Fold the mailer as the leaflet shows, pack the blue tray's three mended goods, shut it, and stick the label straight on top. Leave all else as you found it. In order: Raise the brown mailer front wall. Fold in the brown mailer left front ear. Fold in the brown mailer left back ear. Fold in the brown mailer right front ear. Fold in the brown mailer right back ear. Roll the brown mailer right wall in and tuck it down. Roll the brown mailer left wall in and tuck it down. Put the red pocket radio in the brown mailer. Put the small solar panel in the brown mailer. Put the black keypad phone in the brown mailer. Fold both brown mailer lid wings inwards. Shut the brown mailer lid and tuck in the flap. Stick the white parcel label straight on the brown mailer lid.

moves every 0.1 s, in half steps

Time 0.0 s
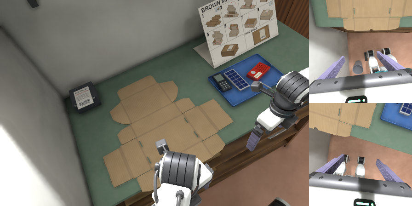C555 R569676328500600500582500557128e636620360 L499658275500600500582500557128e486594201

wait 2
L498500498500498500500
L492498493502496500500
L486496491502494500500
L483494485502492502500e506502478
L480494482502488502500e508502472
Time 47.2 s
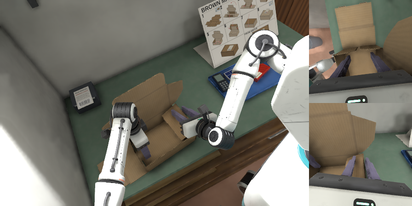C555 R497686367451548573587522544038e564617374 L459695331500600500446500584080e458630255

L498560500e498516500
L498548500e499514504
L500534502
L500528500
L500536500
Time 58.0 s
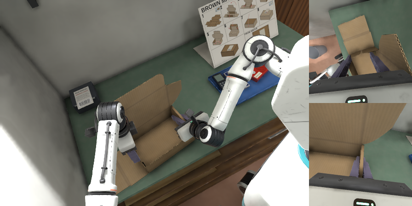C555 R493700369454557568583501556010e563622374 L453682323499600500464499593075e458625248

hold
hold
hold
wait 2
L502500500
L504498497
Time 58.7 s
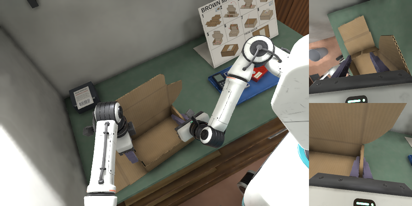C555 R493699369454557568583500556009e562622374 L452681323499600500466499594075e458625248

hold
hold
hold
R504502509 L487502497500516500460
R510502518502498500500 L476502495500532500460
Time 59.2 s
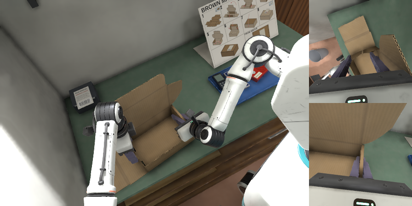C555 R493700369454557568583500555009e563622374 L452681322499600500471499596075e458625248

R517502531502494500500 L472504494500538500460
R523502542502492502500 L472504494500538500500
R529502549502490502500 L474504493500538500500e500500498
R531502553502490502500 L474508493500536500460e500496500
R532502555502490502500 L475512497500536500465
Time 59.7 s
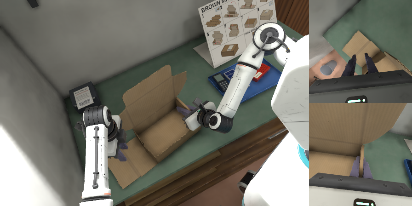C555 R500700380449557565579500561009e573618384 L444682320500600500506500600035e458626247

R531502553502490502500 L475514499500536500500
R529502549502490502500 L478518501500538502500
R526500546504492501500 L482522502500538502500
R520500535502494502500 L486524501500536500500
R513502524502496502500 L489526504500536500500
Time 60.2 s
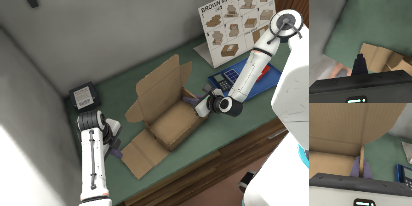C555 R507700392445557561574500567009e588615392 L439687320500600501538499593000e457628247

R507508513 L489528506500536502500
R501512506 L489526506500536502500
R500516502 L491526504500538500500
R500518502 L491530506500536500500
R500518502 L486540509500524500500
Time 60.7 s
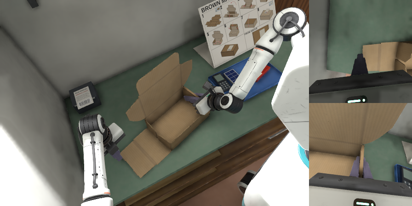C555 R508701394445559559574500568009e589615393 L436695322500600501570499571000e457632249

L482548510500512500500e499512516
L487534507500506500500
L495512503
L498502502
hold
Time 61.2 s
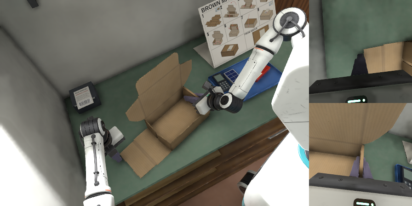C555 R508701394445559559573500568009e589615393 L433702323500600501574499567000e457634251

hold
hold
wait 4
L491518504
L487534507498500500500
L499528513
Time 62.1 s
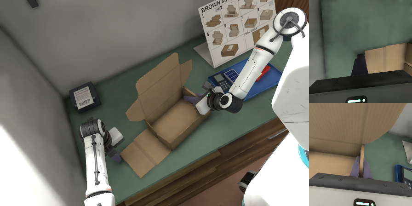C555 R508701394445559559574500568009e590615393 L432704323500600500574500567000e457636253

L512510518
L513502516
L506500507
L506494507
L508486509
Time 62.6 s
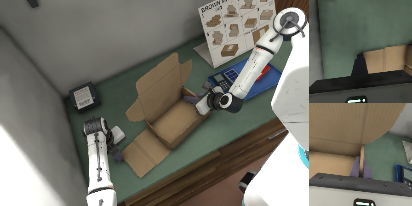C555 R508701394445560559574500568009e590615393 L433706325499600499574501567000e457636255

L508476509505500495500
L510468510509500492500
L515462513519500492500
L520456518527500492500
L525454523529498500500
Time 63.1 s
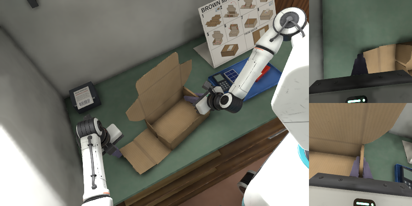C555 R508701394446560559574500568009e590615393 L435697327503599511574490567000e457634248

L530456528526496509510
L538462533528492508507e501492455
L542472536529488502512e502494461
L532490526522478495500
L521510512512468491517
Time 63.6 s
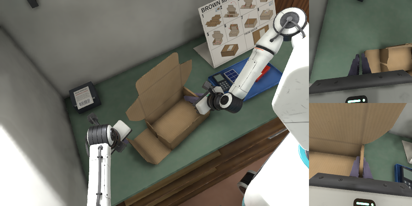C555 R508701394446560559574500567009e589615393 L443687334495594535566477571010e457633237

L511524506510466490500
L507528505512466489526
L504532501514466491500
L502538500517466492509
L501538496519468492500
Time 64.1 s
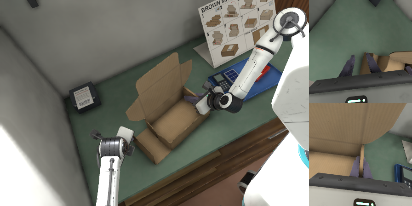C555 R508701394446560559574500567009e589615393 L445695334489589544538462585046e458637230

L502528491521470492531
L507510486519470492500
L512494487519470492513
L517492492517470492500
L520492496517470492504
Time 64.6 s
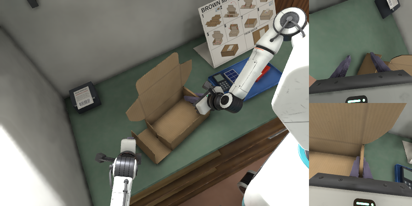C555 R508701394445559559573500568009e590615393 L447697331482581555512446583079e461641218

L526490509517472492500
L532492518519472492500
L538496525518472490500
L540496526516476490491e492504520
L533482532509494502500
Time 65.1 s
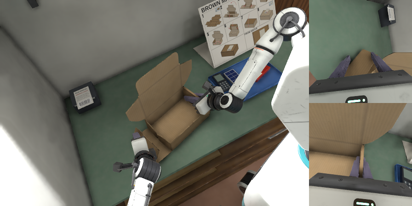C555 R508701394446560559574500568009e589615393 L456695335470572563483431571083e460642220

L524468538500512518487
L530466547495520524500
L531476551493522524495
L529488549493520526500
L526496544492518528497
